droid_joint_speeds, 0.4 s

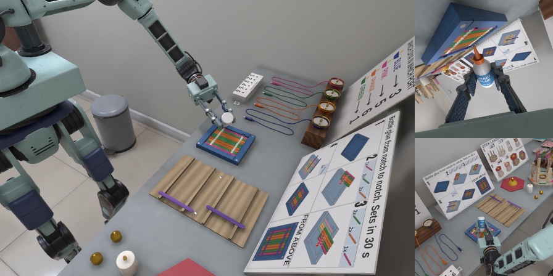R joints -91 83 -27 75 -54 68 -18, 437 412 92, 91 -39 -16, 42 88 24, 34. Torso joints 430. Base. Camera 762 -125 606, -42 58 -69, 79 61 3

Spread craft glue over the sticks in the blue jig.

[0.09, 0.02, -0.08, 0.13, -0.09, -0.19, 0.11, 0.79, 0.000, 0.000, 0.000, 0.000]
